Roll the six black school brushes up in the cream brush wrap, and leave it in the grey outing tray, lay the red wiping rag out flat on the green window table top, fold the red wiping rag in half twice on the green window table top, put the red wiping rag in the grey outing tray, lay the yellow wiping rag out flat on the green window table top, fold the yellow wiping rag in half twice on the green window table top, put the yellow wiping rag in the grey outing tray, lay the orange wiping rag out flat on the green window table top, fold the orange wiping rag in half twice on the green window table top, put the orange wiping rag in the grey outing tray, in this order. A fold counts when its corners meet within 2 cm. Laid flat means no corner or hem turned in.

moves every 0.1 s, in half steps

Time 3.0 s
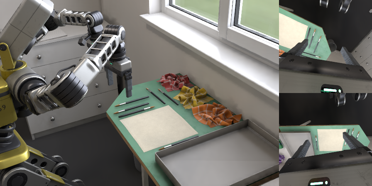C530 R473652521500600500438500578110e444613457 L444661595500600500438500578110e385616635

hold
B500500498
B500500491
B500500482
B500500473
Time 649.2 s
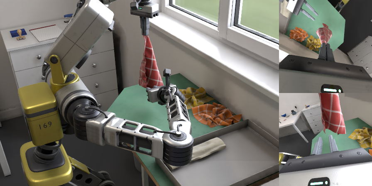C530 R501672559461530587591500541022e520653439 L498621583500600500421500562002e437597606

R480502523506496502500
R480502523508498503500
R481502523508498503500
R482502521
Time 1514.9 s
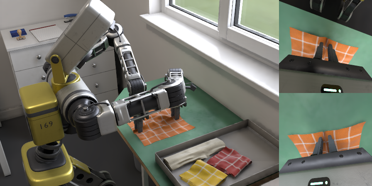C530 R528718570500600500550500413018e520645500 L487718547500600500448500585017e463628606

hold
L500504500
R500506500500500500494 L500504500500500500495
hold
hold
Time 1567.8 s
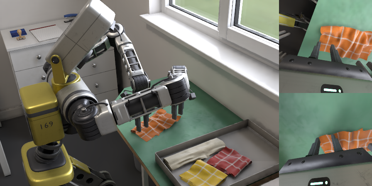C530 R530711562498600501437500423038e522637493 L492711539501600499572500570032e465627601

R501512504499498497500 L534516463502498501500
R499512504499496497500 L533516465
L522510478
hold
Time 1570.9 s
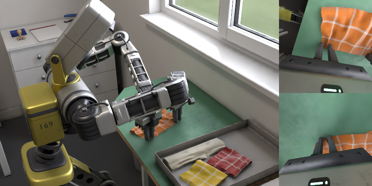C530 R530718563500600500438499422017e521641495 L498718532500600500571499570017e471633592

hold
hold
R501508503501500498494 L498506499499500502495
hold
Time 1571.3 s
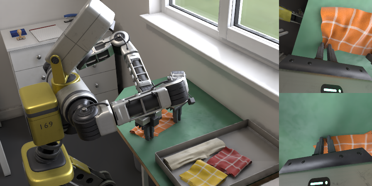C530 R530718563500600499438499422013e521641495 L498718533500600501571499570012e471633592

L498506499
hold
R502508501500500500494 L498506499498500499494
R502508501502500501494 L498506499498500499494
R503508503503500499500
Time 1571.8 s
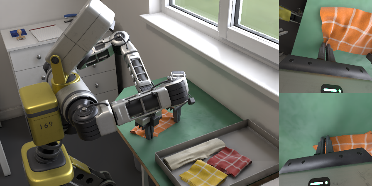C530 R530718562499600499438499422005e522641495 L499718533501600500571499570005e471633592

hold
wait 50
L496504499
R501500503501504498500 L496498499501502503500
R499492502503506499500 L496490501
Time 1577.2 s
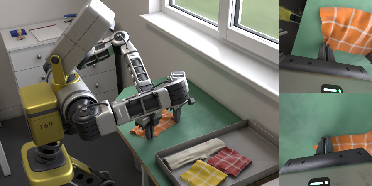C530 R530718562499600499437499422005e521641495 L499718533501600501571499570004e471632592

R499484502503506499500 L496484501502502501500
R499478502504506501500 L495478502503504499500
R499474504504508501495 L494476504504504501500
R499474504502508501500 L494474506504504501495
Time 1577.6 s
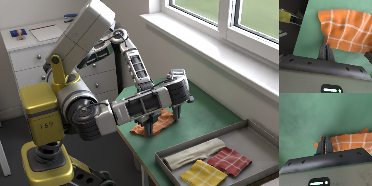C530 R529714563498600501434500425003e522639493 L498714534501600504573497569004e470630592

R499472504502508501500 L494474506504504499500
R498470506504510501500 L494472506504504499500
R496466505504510501500 L493468508504504501500
R495464509504510501500 L490464511504506501500
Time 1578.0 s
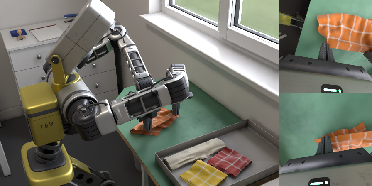C530 R528708563497600503429500429002e521635492 L497708536502600507575494566002e468626593

R494462511503510503500 L489462515506506500500e485468507
R494458513503510503500 L487460519507506498500
R490454516505510504500 L484456522506506500500
R488456517505510504500 L485458525506506500500
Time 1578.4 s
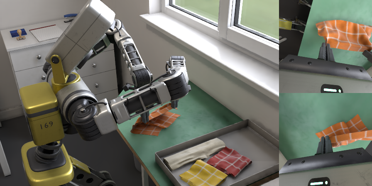C530 R526699566495600505424500435002e521632492 L494699540503599511577491563002e465619595

R492472512 L490472516
R496490505500504500500 L496490505502502501500
R500500500
hold
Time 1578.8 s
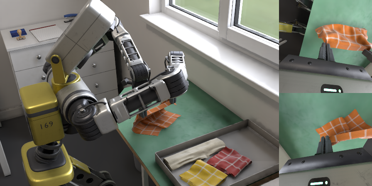C530 R525696567495600506422500437002e520630493 L493695542503599513579490561002e463617597

hold
hold
hold
L501502498
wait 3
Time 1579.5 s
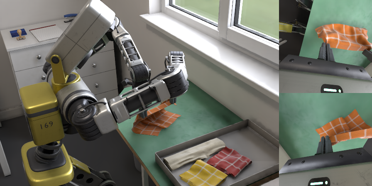C530 R525696567495600506422500437002e520630493 L493696542503599513579490561002e463618597

R495480509502504501500 L492480512504504501500
R490460518505508504500 L485458525506506500500
R486448523505510504500 L481448531507508498500
R486452523505508504500 L481452531508508501500e469466517
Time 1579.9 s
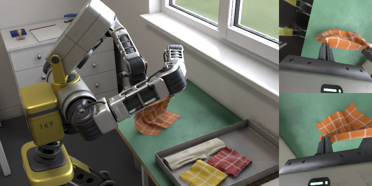C530 R523687571493599510419500441002e519628494 L490688547504599517581487557002e459614600

R486454523505508504500 L481454531508508501500
R486454523505506504500 L481456531508506503500
R485458525505506504500 L481458530506506502500
R488462523506506502500 L484462528506506502500
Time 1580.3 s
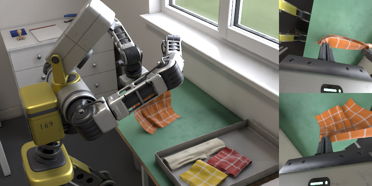C530 R520678576491599514416500445002e517624496 L486678553504598521584485552002e453608604

R487466521506506502500 L485464526508506503500
R487468521505504504500 L485466526508504503500
R488468521505504504500 L485470526506504502500
R488468523505504504500 L486470529506504502500
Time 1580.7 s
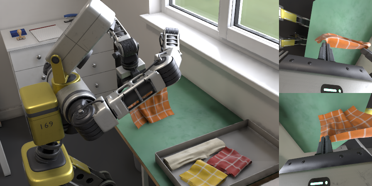C530 R517671580489598518415500448002e515622499 L483671559504597525586484548002e448606607

R488470523506504502500 L484470528506504502500
R488472521506504502500 L485470526506504502500
R486472523505504504500 L485472526506504502500e473486510
R486472523505504504500 L484472528505504504500
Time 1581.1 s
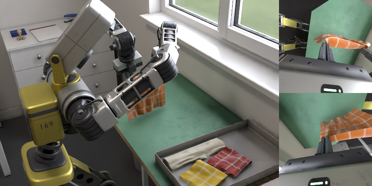C530 R515665585487597522413500450002e512620501 L480665565503596529588484545002e442604610

R488472523506504502500 L484472528505504504500
R488474523506504502500 L484474528506504502500
R487476525505504504500 L484476528508504503500
R485476525505504504500 L485476526508504503500
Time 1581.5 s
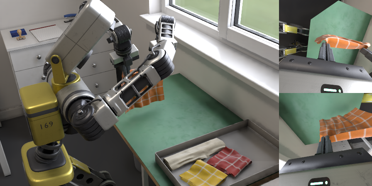C530 R512659590486596526412500453002e509619505 L476659571502594533589484542002e437602613

R485478525506504502500 L486478529506502502500
R487478525506502502500 L486478529506502502500
R487480525506502502500 L484480528505502504500e468484506
R488482523506502502500 L485482526505502504500e465476498
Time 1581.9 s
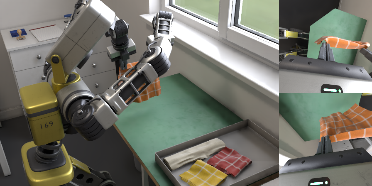C530 R509655595485594529411500454002e506618509 L473655577500593537590484540002e432601615

R491488514504502501500 L490490516504502501500e475484498
L498496506
hold
R502500501
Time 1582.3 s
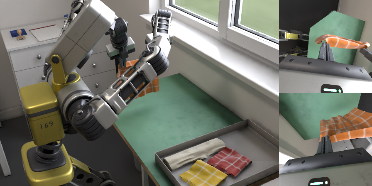C530 R508654596485594531411500455002e505618510 L472654578500593538591484539002e429599615

hold
hold
hold
hold
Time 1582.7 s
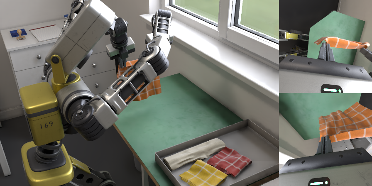C530 R508654597485594531411500455002e505618510 L472654578500593538591484539002e429599615

hold
hold
hold
hold
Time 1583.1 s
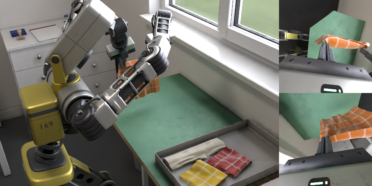C530 R508654597485594531411500455002e505618510 L472654578500593538591484539002e429599615

hold
hold
hold
hold
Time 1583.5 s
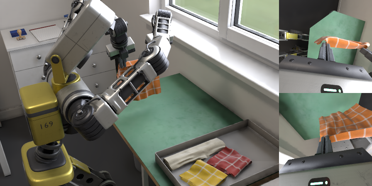C530 R508654597485594531411500455002e505618510 L472654578500593538591484539002e429599615

hold
hold
hold
hold
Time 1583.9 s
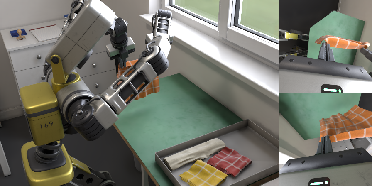C530 R508654597485594531411500455002e505618510 L472654578500593538591484539002e429599615

hold
hold
hold
hold
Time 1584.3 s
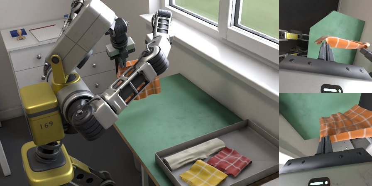C530 R508654597485594531411500455002e505618510 L472654578500593538591484539002e429599615

hold
hold
hold
hold
